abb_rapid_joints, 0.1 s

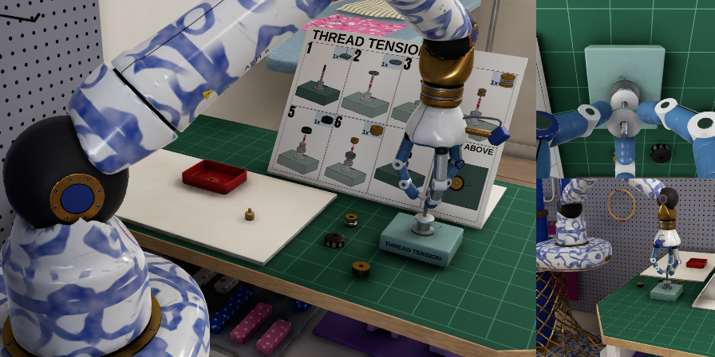R joints 36 50 26 74 -22 61 -158, 589 -208 96, 0 0 -100, -87 50 0, 26, tips 0 -22 146, 18 9 146, -18 10 146. Torso joints 444. Base. Camera -349 -438 551, 80 43 -42, 49 -87 2
MoveAbsJ [36.4,49.8,25.6,74.2,-22.2,60.6,-158.1], vmax, fine, tool0;
g_MoveTo 25.7;
Set_thumb [0.0,-21.7,146.1];
Set_index [17.6,9.5,145.6];
Set_middle [-18.2,10.1,146.1];
Set_torso [443.7];
Set_base [0.0,0.0,0.0];

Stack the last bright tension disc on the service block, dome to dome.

MoveAbsJ [36.3,50.1,25.5,74.3,-22.3,60.2,-158.0], vmax, fine, tool0;
g_MoveTo 10.2;
Set_thumb [0.0,-19.0,145.3];
Set_index [16.1,8.0,145.0];
Set_middle [-14.8,6.6,144.4];
Set_base [0.0,0.1,0.0];
